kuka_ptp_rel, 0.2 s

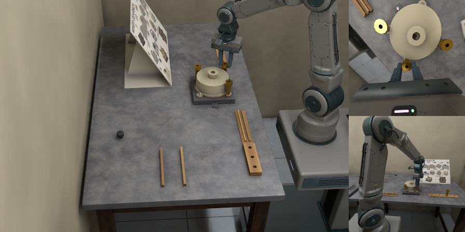R joints 52 8 15 115 -3 57 -100, 375 -250 97, -1 0 -100, 91 -42 -1, 25. Torso joints 410. Base. Camera 656 1277 1161, -4 -75 -66, -100 5 0

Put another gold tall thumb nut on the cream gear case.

PTP_REL {A1 0.44, A2 -0.10, A3 0.50, A4 0.14, A5 -0.13, A6 0.06, A7 23.08}
GRIP(0.2)
